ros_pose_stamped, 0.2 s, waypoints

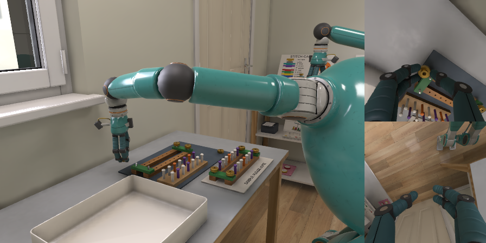R 347 -348 245, 0 0 -100, 0 100 0, 30, tips 0 -24 145, 12 23 147, -12 23 147. L 519 542 77, 2 -7 -100, 76 -65 6, 17, tips 0 18 145, 12 -17 146, -12 -17 146. Base. Camera -333 922 445, 78 -57 -27, -60 -80 -2
right_pose: {position: {x: 0.3471, y: -0.3483, z: 0.2450}, orientation: {x: 0.000, y: -1.000, z: 0.000, w: 0.000}}
right_gripper: {position: 0.0296}
right_thumb: {thumb_x: 0.0000, thumb_y: -0.0236, thumb_z: 0.1454}
right_index: {index_x: 0.0115, index_y: 0.0230, index_z: 0.1467}
right_middle: {middle_x: -0.0115, middle_y: 0.0230, middle_z: 0.1467}
left_pose: {position: {x: 0.5194, y: 0.5424, z: 0.0769}, orientation: {x: 0.908, y: 0.418, z: -0.006, w: 0.034}}
left_gripper: {position: 0.0174}
left_thumb: {thumb_x: 0.0000, thumb_y: 0.0177, thumb_z: 0.1453}
left_index: {index_x: 0.0115, index_y: -0.0168, index_z: 0.1464}
left_middle: {middle_x: -0.0115, middle_y: -0.0168, middle_z: 0.1464}
base: {forward: 0.0000, left: 0.0000, turn_left: 0.000}

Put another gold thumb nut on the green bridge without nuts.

right_pose: {position: {x: 0.3469, y: -0.3482, z: 0.2450}, orientation: {x: 0.000, y: -1.000, z: 0.000, w: 0.000}}
right_gripper: {position: 0.0290}
right_thumb: {thumb_x: 0.0000, thumb_y: -0.0236, thumb_z: 0.1452}
right_index: {index_x: 0.0115, index_y: 0.0229, index_z: 0.1462}
right_middle: {middle_x: -0.0115, middle_y: 0.0229, middle_z: 0.1462}
left_pose: {position: {x: 0.5383, y: 0.5594, z: 0.0669}, orientation: {x: 0.983, y: 0.176, z: 0.007, w: 0.049}}
left_gripper: {position: 0.0028}
left_thumb: {thumb_x: 0.0000, thumb_y: 0.0123, thumb_z: 0.1434}
left_index: {index_x: 0.0115, index_y: -0.0132, index_z: 0.1452}
left_middle: {middle_x: -0.0115, middle_y: -0.0141, middle_z: 0.1451}
base: {forward: 0.0000, left: 0.0000, turn_left: -0.001}
